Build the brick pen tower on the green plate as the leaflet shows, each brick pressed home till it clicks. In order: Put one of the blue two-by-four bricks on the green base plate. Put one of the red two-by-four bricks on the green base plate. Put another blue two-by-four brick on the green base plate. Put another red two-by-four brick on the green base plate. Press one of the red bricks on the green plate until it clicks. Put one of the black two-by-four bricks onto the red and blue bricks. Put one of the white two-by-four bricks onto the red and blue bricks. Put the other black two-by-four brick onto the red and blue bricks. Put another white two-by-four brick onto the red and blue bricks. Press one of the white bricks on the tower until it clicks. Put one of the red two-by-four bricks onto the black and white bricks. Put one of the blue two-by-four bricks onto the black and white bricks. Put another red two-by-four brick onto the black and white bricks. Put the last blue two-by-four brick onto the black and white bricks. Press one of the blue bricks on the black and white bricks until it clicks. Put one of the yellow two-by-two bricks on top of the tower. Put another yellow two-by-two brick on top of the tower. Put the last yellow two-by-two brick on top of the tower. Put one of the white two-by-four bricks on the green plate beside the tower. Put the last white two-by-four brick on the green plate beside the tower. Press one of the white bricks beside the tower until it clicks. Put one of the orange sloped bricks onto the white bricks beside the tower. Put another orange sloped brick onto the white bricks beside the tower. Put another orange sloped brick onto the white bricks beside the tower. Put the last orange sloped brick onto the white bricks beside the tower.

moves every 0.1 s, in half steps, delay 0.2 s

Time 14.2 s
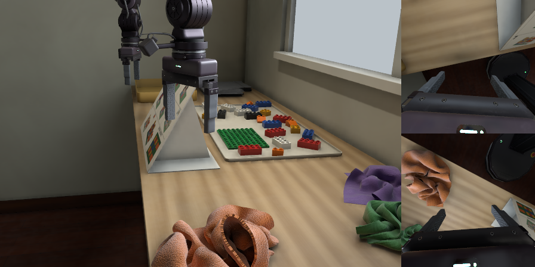C517 R495551441499600500434500576110e451447390 L438560625500600500487500401110e376445628

B524534479
B522531481
B519527482
B516523485
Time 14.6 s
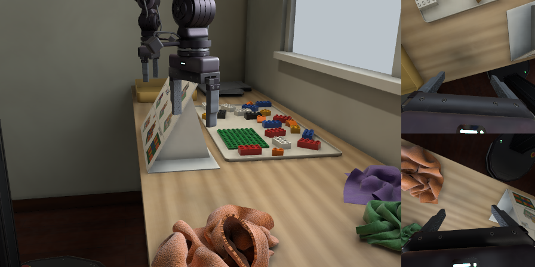C517 R497551451499600500440500580110e449447404 L454560639500600500480500402110e393445646

B514520488
B512517490
B508513492
B505508494
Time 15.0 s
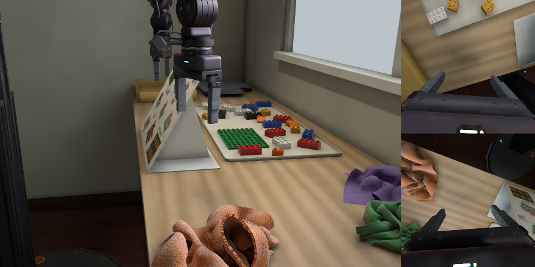C517 R499551457500600500444500583110e449447413 L463560646500600500475500403110e404445658

B503504497
hold
hold
hold
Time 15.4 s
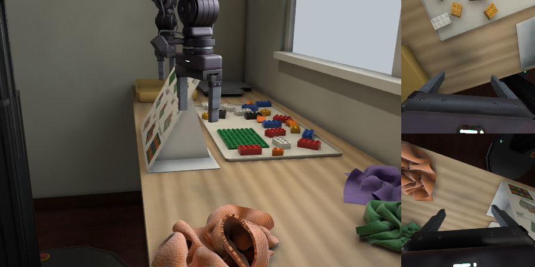C517 R499551459500600500445500583110e448447416 L467560649500600500474500403110e408445662

hold
hold
E501502
E506518
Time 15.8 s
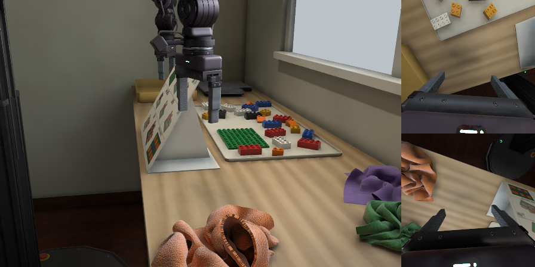C517 R499551458500600500445500583110e449447416 L467560648500600500474500403110e408445662

E515545
E524568
E526573
E519555
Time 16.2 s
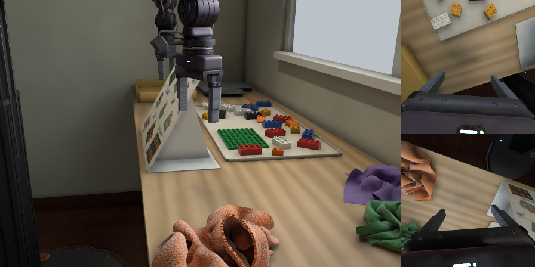C517 R499551458500600500445500583110e449447416 L467560648500600500474500403110e408445662

hold
hold
hold
hold
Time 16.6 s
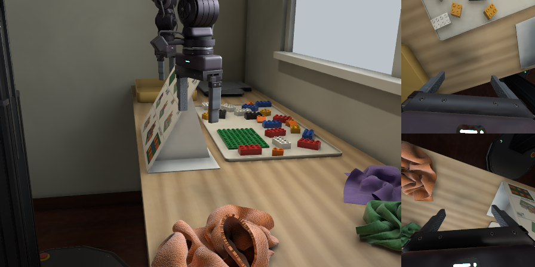C517 R499551458500600500445500583110e449447416 L467560648500600500474500403110e408445662

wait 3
B502500500
B507501500
B515502500
B522502499
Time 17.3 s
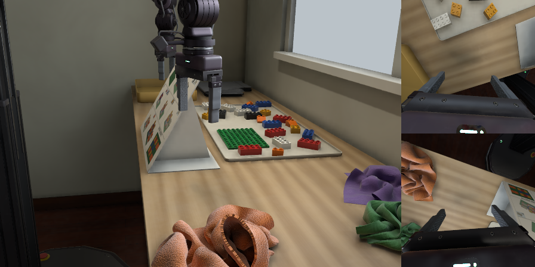C517 R499551458500600500445500583110e449447416 L467560648500600500474500403110e409445662

B528503499
B533504500
B538504500
B542504499
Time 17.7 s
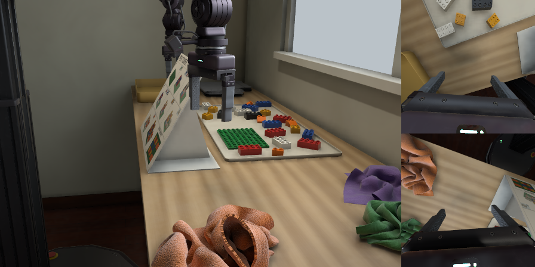C517 R508551461500600500445500584110e458447419 L476560651500600500474500404110e418445664

B545505499
B548505499
B549505499
B549506499
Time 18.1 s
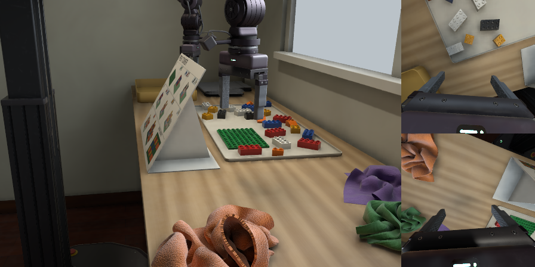C517 R525551466500600500445500584110e475447424 L494560656500600500474500404110e436445669

B549506499
B548505499
B545505499
B541505500
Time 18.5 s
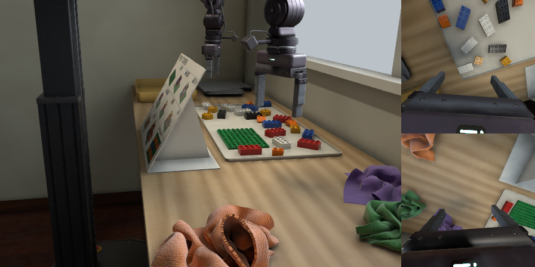C517 R547551472499600500445500584110e496447430 L516560662500600500473500404110e457445676

B538504500
B533503499
B527503499
B521503500
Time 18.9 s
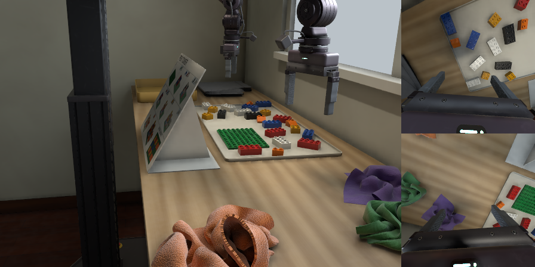C517 R565551477499600500446500584110e514447435 L534560667500600500473500404110e476445681

B515502500
B508501500
hold
hold
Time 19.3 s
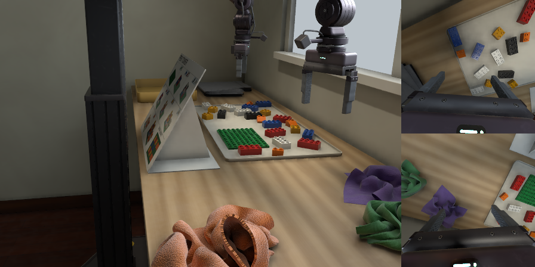C517 R575551480499600500446500584110e523447438 L544560670500600500473500404110e485445684

hold
hold
hold
L502504499500508500468
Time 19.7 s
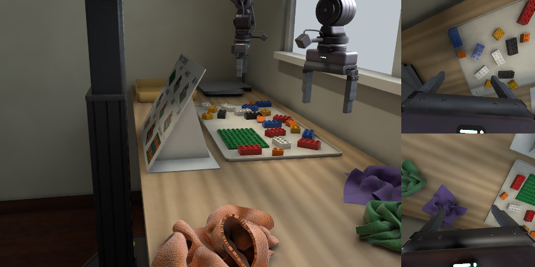C517 R575551480500600500446500584110e524447438 L544560670500600500473500404110e486445684

L501508496500518500500
L500514492500534500500e512514495
L503520488500550500500
L506526487500562500500
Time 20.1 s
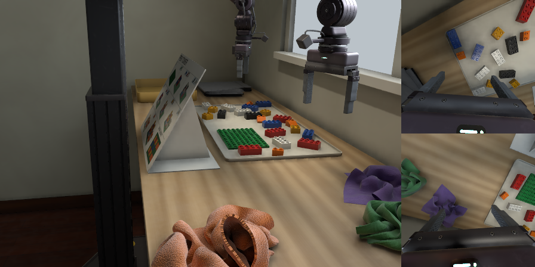C517 R575551480499600500446500584110e524447438 L545561670500600500467500406110e487446684

L508530486500568500500
L509532484500570500500e528518487
L511530484501570498500
L509530484501570498500e529520485
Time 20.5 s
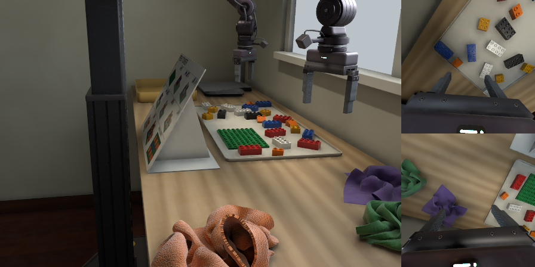C517 R575551480500600500446500584110e524447438 L546567667500600500428500430078e492449682

L508530486501570498500e527522485
L509530484500570500500e528522483
L511530484500570500500e526520482
L508530486500570500500e528522481
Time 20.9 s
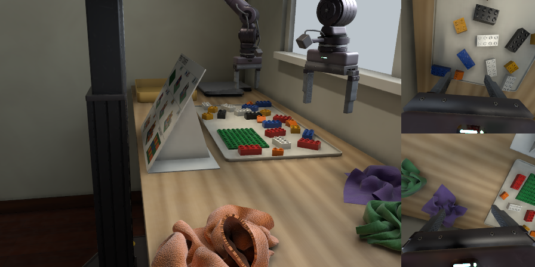C517 R575551480500600500446500584110e524447438 L549574664500600500403500478078e497453679

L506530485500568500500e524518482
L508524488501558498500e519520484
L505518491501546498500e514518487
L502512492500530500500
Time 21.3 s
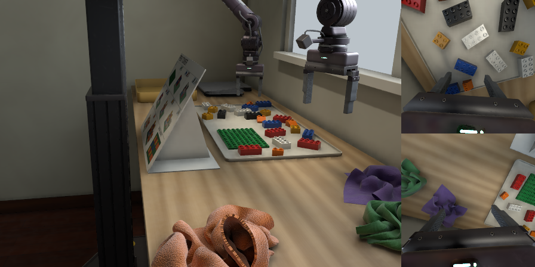C517 R575551480499600500446500584110e524447438 L552581660500600500405500531078e502457676

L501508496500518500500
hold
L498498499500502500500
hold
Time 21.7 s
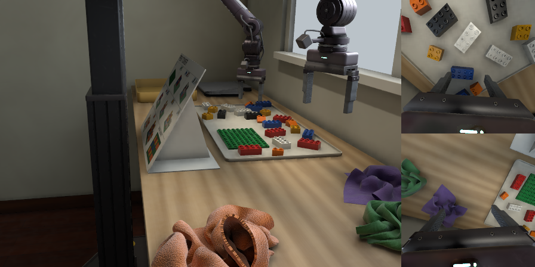C517 R575551480500600500446500584110e524447438 L553585659500600500416500554078e504459674

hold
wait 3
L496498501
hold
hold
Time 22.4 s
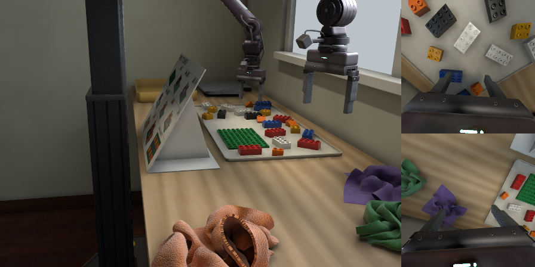C517 R575551480500600500446500584110e524447438 L553585659500600500416500555078e504459674

hold
L509498496499500498500
L524498494
L542498491497500495500
L553498490497500495500
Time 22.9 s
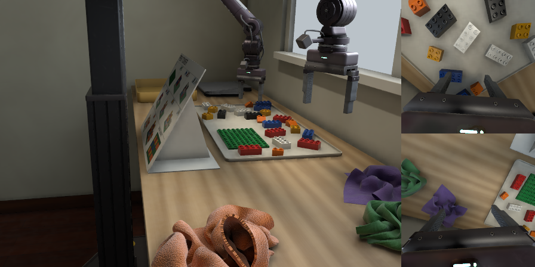C517 R575551480500600500446500584110e524447438 L553584658500600500416501555078e504459674

L544498491497500495500
L526498495
L509498498
hold
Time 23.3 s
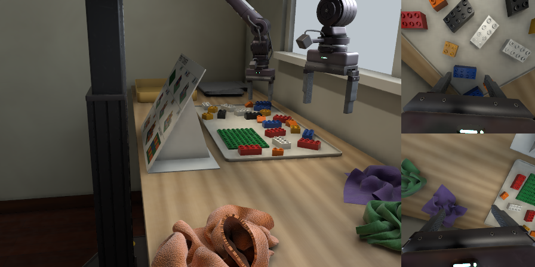C517 R575551480500600500446500584110e524447438 L563584657503600498416504555078e509461670

hold
hold
hold
L500508500
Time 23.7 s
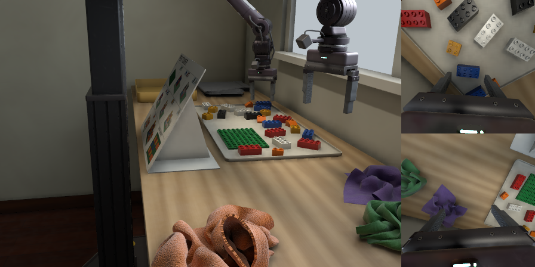C517 R575551480500600500446500584110e524447438 L565584656504600497416505555078e510461669

L500518500
L498526499
L500528500
L498524499
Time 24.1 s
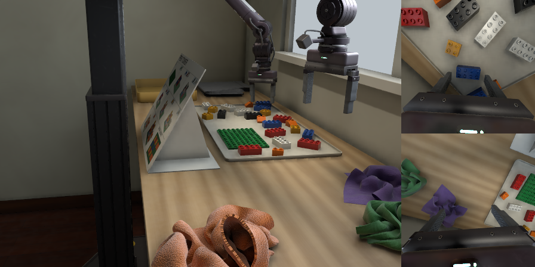C517 R575551480500600500446500584110e524447438 L565587656504600497416505555078e511463668

L498516501
L498508499
hold
hold
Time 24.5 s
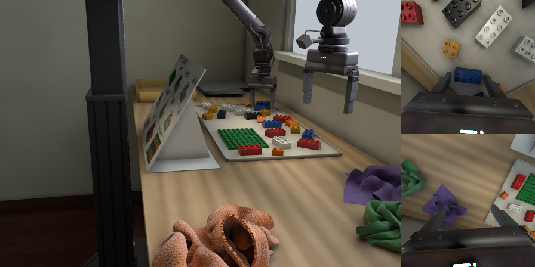C517 R575551480500600500446500584110e524447438 L565592656504600497416505555078e512467665

L498498501500500500460
L498498501500500500460
L498498499500500500460
hold
L498498499500500500460
L498498501500500500460
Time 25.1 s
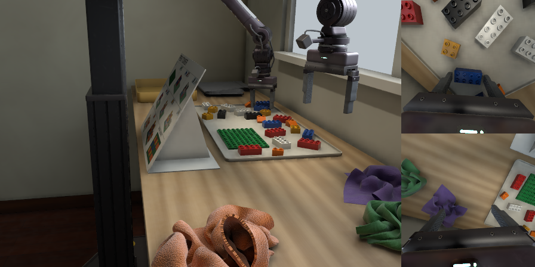C517 R575551480500600500446500584110e524447438 L565592656504600497416505555067e512467665

L498498501501500498490
L498498501501500498490
L498498499498500499490
hold
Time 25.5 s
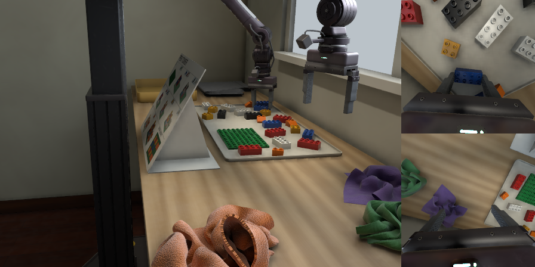C517 R575551480499600500446500584110e524447438 L565592656504600498416505555063e512467665

L498500501500500500500
hold
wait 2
L498486499
L495472495
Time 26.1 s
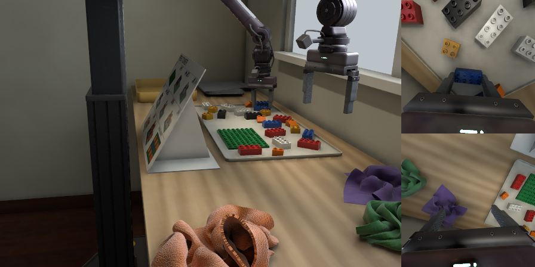C517 R575551480500600500446500584110e524447438 L565592656504600497416505555063e512467665

L487460478500506500500
L475456456500514500500
L465464430500520500500e499474510
L458480413500524500500e509486498
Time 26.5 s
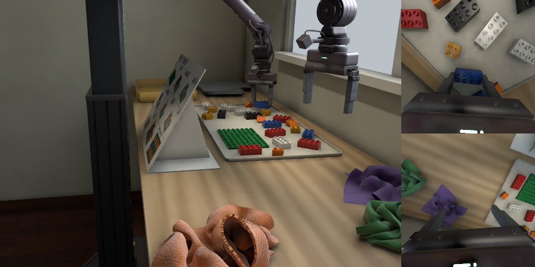C517 R575551480499600500446500584110e524447438 L564587654504600497417505556063e510463668

L455490407500524500500e513498491
L454498404500526500500
L454502404499526502500
L453502406499526502500
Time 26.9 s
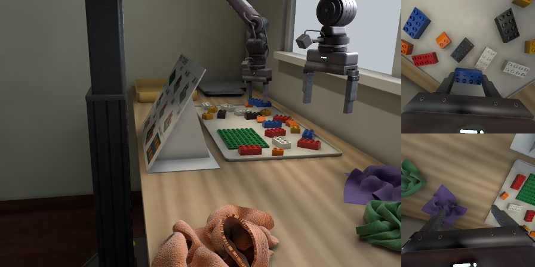C517 R575551480500600500446500584110e524447438 L556582636504600497428505569063e510459670

L453502406498526499500
L453504406498526499500
L453504406500526500500e538516454
L455502407500526500500
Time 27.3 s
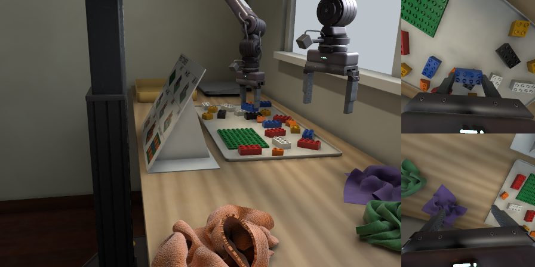C517 R575551480499600500446500584110e524447438 L546582615503600496444505583063e514462665

L455502407500526500500
L453502406500526500500
L455504409500526500500
L454508412500524500500
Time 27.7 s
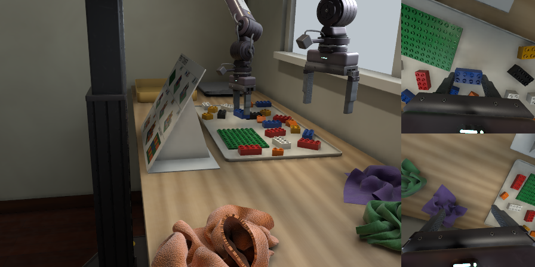C517 R575551480499600500446500584110e524447438 L537583596502600495460505591063e522467654

L461510423498520499500
L469512439498516499500
L481512464500512500500
L488512482e506506472
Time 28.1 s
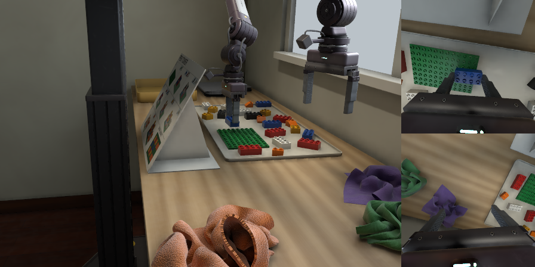C517 R575551480500600500446500584110e524447438 L527585574501600495480505598063e527473640

L493508494
hold
hold
hold
